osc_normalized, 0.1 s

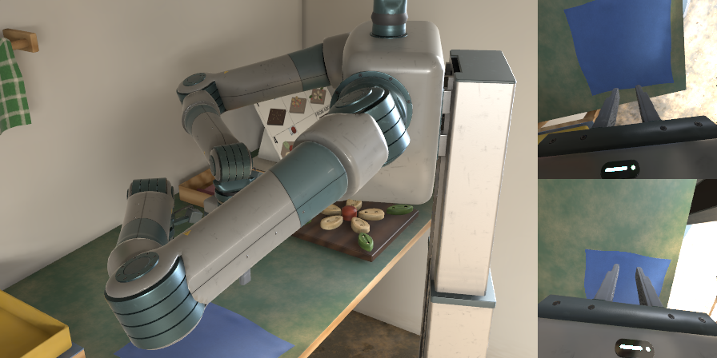R 341 96 127, 0 0 -100, -87 49 0, 36. L 438 271 128, 0 0 -100, -87 49 0, 36. Base. Camera 30 1206 890, 19 -88 -43, -98 -20 -2

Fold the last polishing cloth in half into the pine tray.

[0.000, 0.000, 0.000, 0.000, 0.000, 0.000, 0.44, 0.000, 0.000, 0.000, 0.000, 0.000, 0.000, 0.44, 0.000, 0.000, 0.028]
